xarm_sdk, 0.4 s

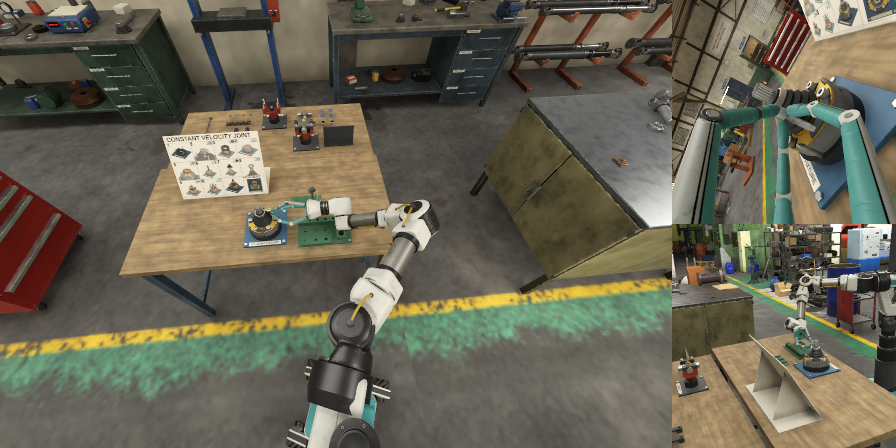R 454 -636 119, 96 26 -12, -11 -4 -99, 10, tips 0 -13 199, 9 5 198, -9 5 199. Base. Head -76 56. Camera 43 -81 990, 14 -54 -83, -97 -24 0
arm.set_servo_cartesian([454.5, -636.2, 119.2, -96.9, -0.6, -74.5])
arm.set_gripper_position(46)
arm.move_thumb(0.0, -12.6, 198.8)
arm.move_index(9.4, 4.6, 198.3)
arm.move_middle(-9.4, 4.5, 198.9)
base.move(0.0, 0.0, 0.0)
head.move(-75.9, 56.0)

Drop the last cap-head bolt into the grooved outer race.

arm.set_servo_cartesian([455.0, -635.6, 112.1, -96.9, -0.6, -74.5])
arm.set_gripper_position(0)
arm.move_thumb(0.0, 4.3, 192.8)
arm.move_index(1.4, -6.4, 194.3)
arm.move_middle(-0.4, -7.5, 193.9)
base.move(0.0, 0.1, 0.0)
